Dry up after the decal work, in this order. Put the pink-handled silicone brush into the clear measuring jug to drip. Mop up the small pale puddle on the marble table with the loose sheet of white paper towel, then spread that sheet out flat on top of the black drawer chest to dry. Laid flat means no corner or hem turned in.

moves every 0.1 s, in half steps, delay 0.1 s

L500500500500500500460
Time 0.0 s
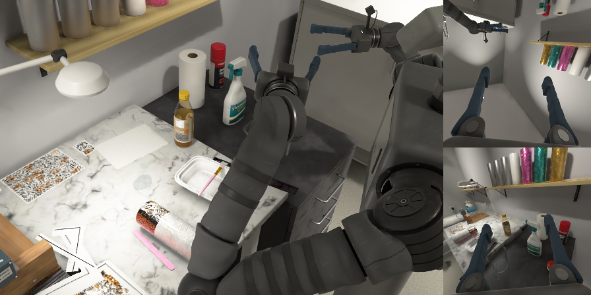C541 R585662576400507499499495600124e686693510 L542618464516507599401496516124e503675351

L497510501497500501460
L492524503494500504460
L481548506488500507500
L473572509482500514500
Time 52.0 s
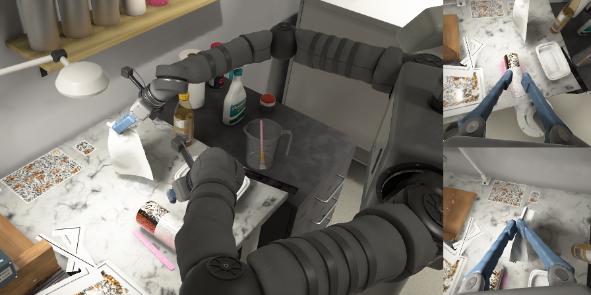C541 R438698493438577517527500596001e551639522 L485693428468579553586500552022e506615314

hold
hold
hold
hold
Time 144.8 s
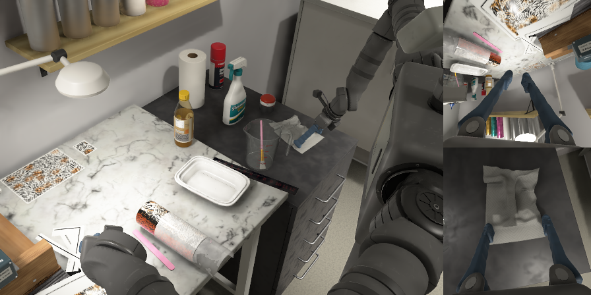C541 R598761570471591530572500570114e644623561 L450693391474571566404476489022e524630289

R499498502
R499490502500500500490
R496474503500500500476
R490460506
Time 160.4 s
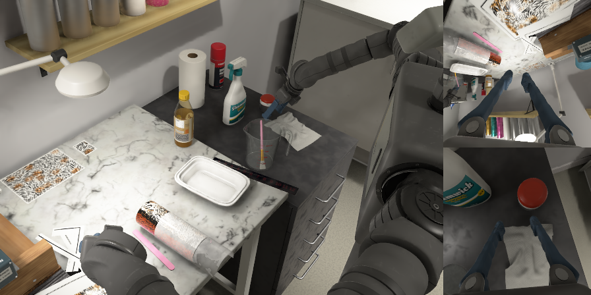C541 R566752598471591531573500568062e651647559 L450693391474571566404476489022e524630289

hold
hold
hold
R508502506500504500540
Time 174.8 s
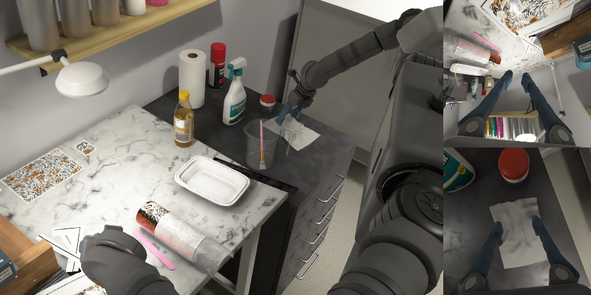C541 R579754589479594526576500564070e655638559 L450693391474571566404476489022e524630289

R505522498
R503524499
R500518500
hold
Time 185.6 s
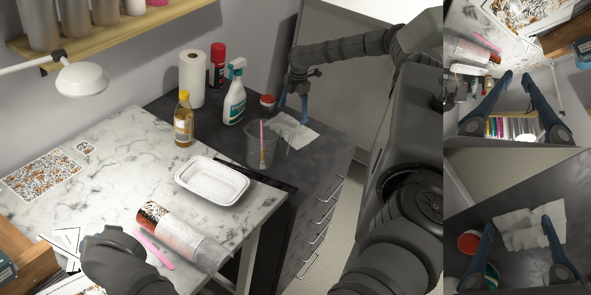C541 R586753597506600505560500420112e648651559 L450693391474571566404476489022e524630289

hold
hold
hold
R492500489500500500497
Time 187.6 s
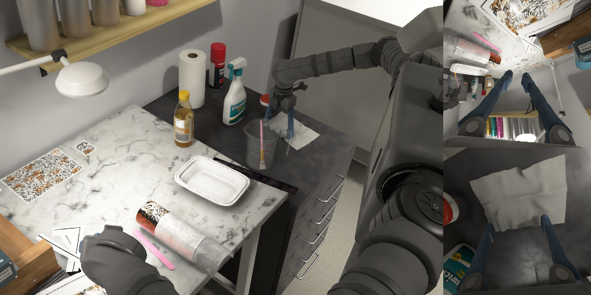C541 R571759579505600505563500423109e642661558 L450693391474571566404476489022e524630289

R500512500
R500514500
R500514500
R500516500
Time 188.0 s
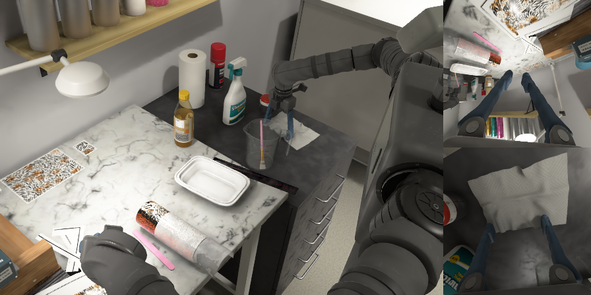C541 R571761580506600505563500422109e642662558 L450693391474571566404476489022e524630289

R501516498
R501516498
R500500500
hold
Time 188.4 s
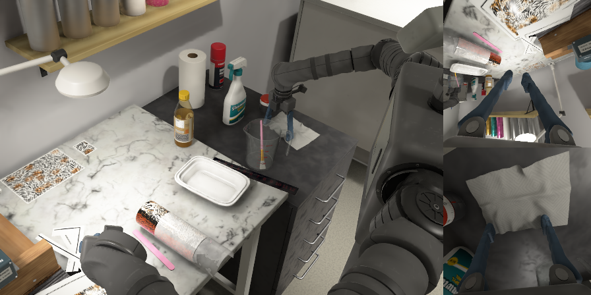C541 R571762580506600504563500422109e641663557 L450693391474571566404476489022e524630289

hold
hold
hold
hold
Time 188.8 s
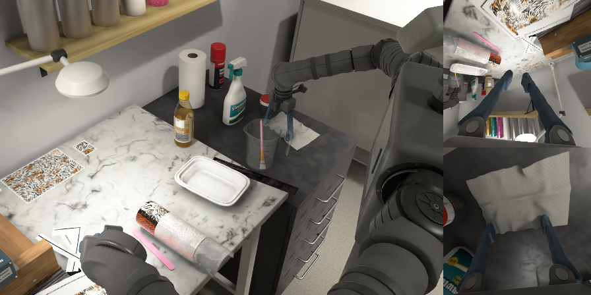C541 R571762580506600505563500422109e641663557 L450693391474571566404476489022e524630289

R498500499500498500504
R494502499500494500508
R491502500500492500500
R490502502500492500513
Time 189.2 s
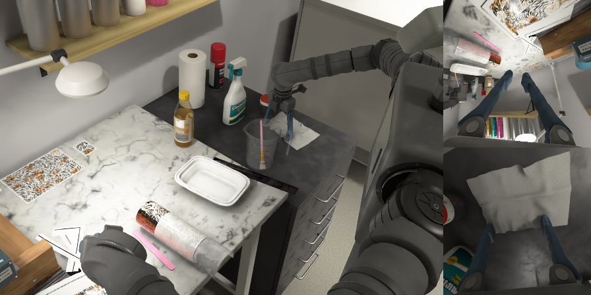C541 R571762580505600505565500424109e641663557 L450693391474571566404476489022e524630289

R490502502500492500500
R490502502
R493500501500496500500
hold
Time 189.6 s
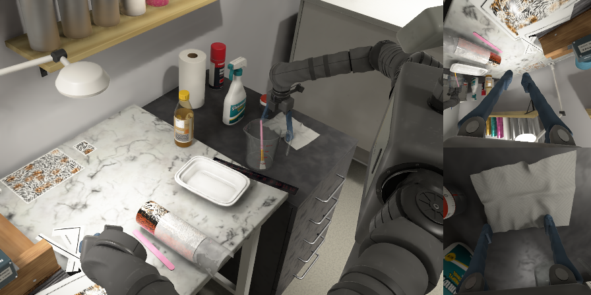C541 R569762580505600505568500426122e640664557 L450693391474571566404476489022e524630289

hold
R500498500
R500488500
R500474500
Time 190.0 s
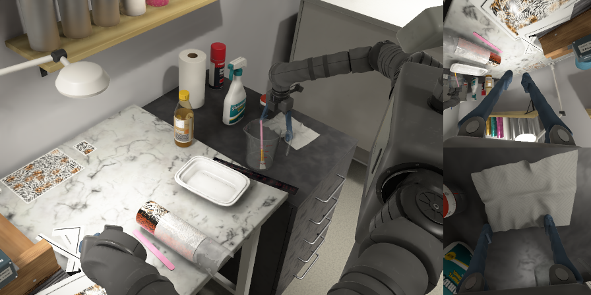C541 R569762580505600505568500427122e640664557 L450693391474571566404476489022e524630289

R500452500
R500438500
R500448500
hold
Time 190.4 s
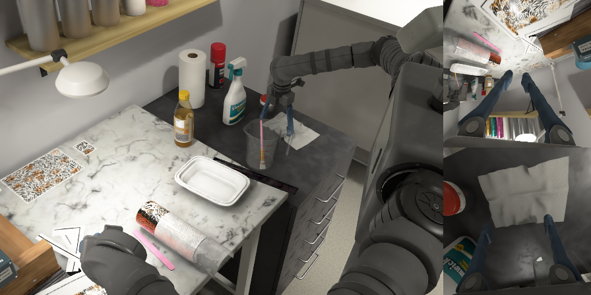C541 R569754580505600505568500427122e641661558 L450693391474571566404476489022e524630289

hold
hold
hold
hold
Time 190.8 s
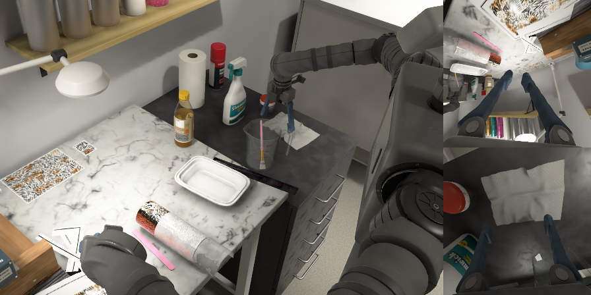C541 R569752580505600505568500427122e642659559 L450693391474571566404476489022e524630289

R502488501503494499500
R503472504505490498500
R505450507509482495500
R507430508514476494500
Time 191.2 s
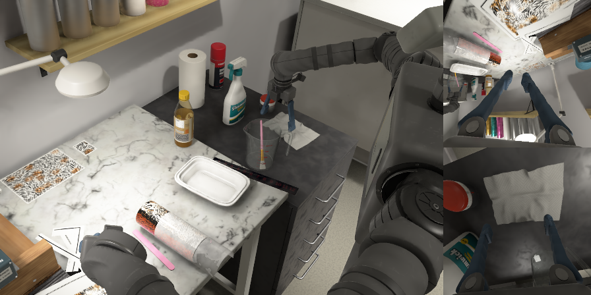C541 R569748580506600507571501430122e643657559 L450693391474571566404476489022e524630289

R510412507518468491500
R513400504520464490500
R513394500520462490500
R514392498521462488500
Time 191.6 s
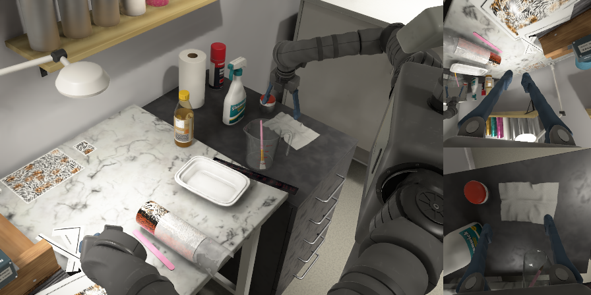C541 R571735581508598518582504443122e645651560 L450693391475571566404476489022e524630289

R515392492521460488500
R514392489521460488500
R515392483520460487500
R513392482519462489500
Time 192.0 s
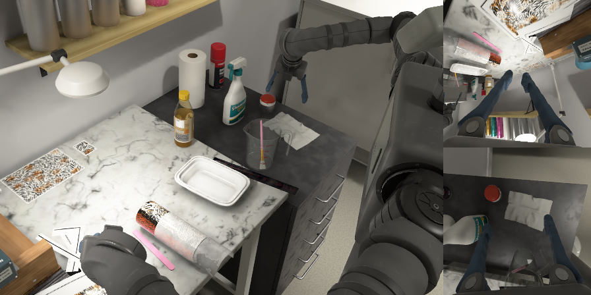C541 R573715579508594533594504466122e650640560 L450693391475571566404476489022e524630289

R513398482519464489500
R514408485518468491500
R511428487515474492500
R506448492510480494500
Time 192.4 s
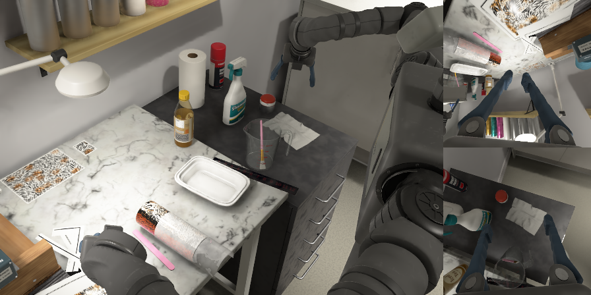C541 R575699576505590544599502485122e654632559 L450693391475571566404476489022e524630289

R504470495
hold
hold
hold
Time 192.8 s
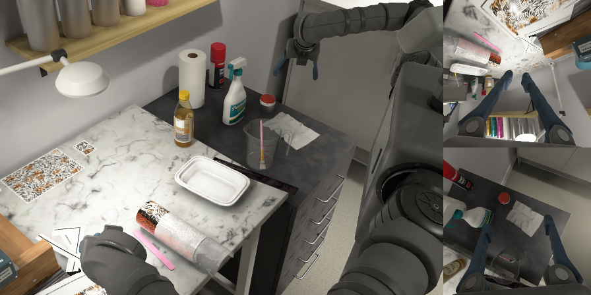C541 R576696576504589546599500490122e655631559 L450693391474571566404476489022e524630289

R500500500
hold
hold
hold
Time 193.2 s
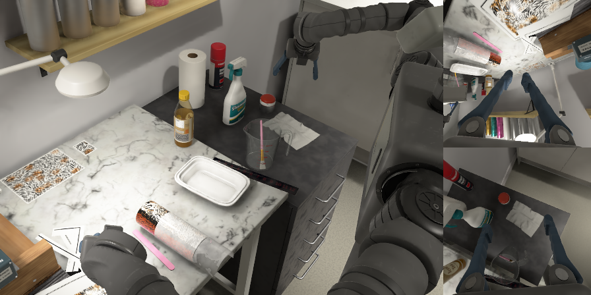C541 R576696576505589546599500490122e655631559 L450693391474571566404476489022e524630289

hold
hold
hold
hold
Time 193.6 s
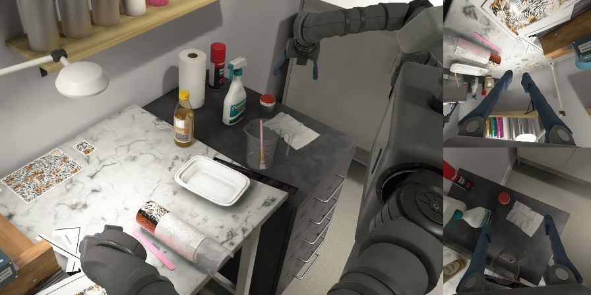C541 R576696576505589546599500490122e655631559 L450693391474571566404476489022e524630289

hold
hold
hold
hold
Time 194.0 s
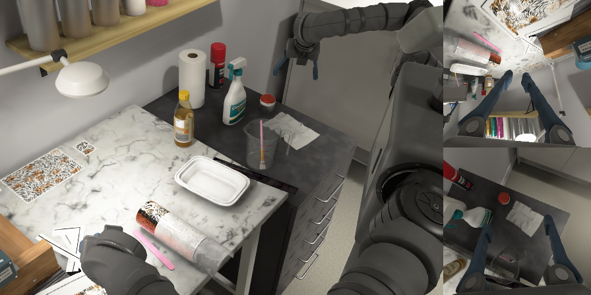C541 R576696576505589546599500490122e655631559 L450693391474571566404476489022e524630289

hold
hold
hold
hold
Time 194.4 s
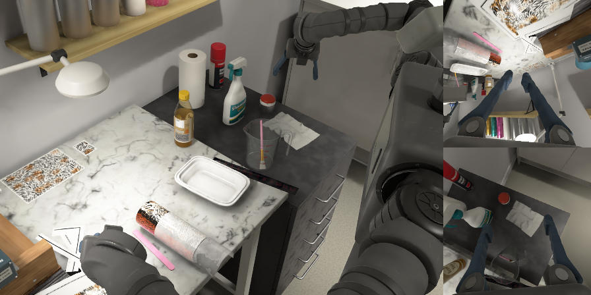C541 R576696576505589546599500490122e655631559 L450693391474571566404476489022e524630289

done
